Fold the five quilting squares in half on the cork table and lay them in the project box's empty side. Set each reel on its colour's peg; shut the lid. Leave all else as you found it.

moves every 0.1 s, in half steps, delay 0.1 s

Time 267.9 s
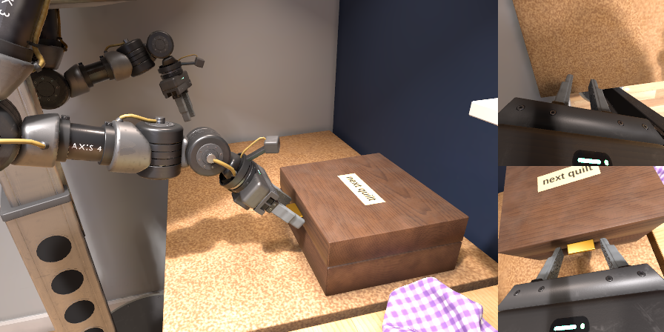C526 R517594389569571514520500402070e414530348 L451576491524597497486500401031e370542462

R466470494499500504500
R463462494498500506500
R462454491499500509500
R464452493497500512500
R468448493497500515500
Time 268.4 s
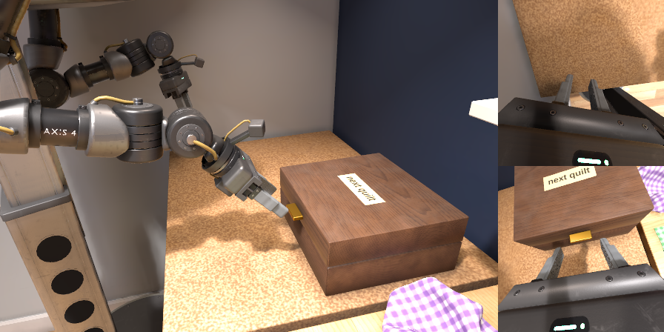C526 R509585387565575513520500402070e406525346 L451576491524597497486500401031e370542462

R472450495496500517500
R479456495496500517500
R483462496497500515500
R489474498499500512500
R494484498499500509500
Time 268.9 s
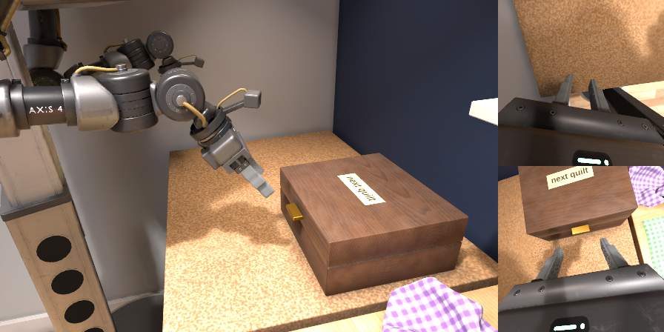C526 R504575386556582511520500402070e404524347 L451576491524597497486500401031e370542462

R497494501
hold
hold
hold
R501500498
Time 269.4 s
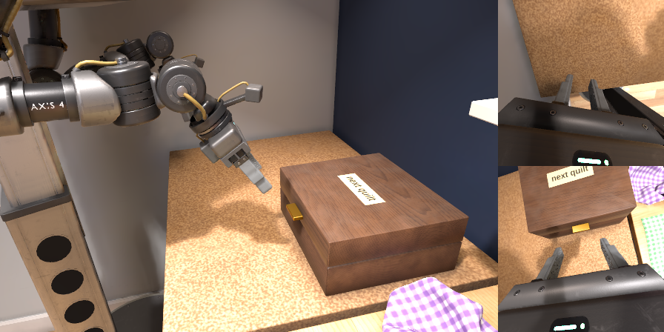C526 R503574386553584511520500402070e404524348 L451576491524597497486500401031e370542462

hold
hold
hold
hold
hold
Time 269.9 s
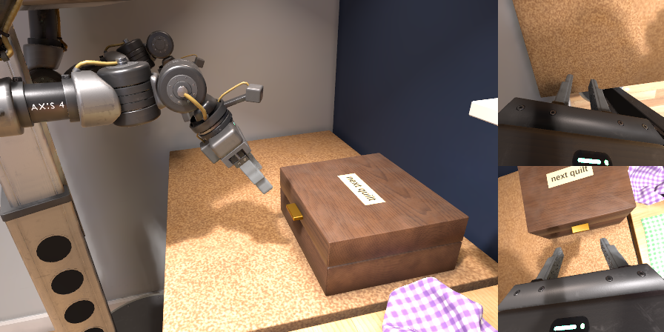C526 R503574386553584511520500402070e404524347 L451576491524597497486500401031e370542462

hold
hold
hold
hold
hold
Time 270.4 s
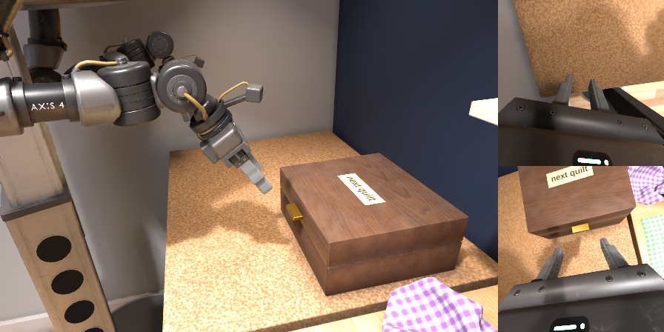C526 R503574386553584511520500402070e404524347 L451576491524597497486500401031e370542462

done
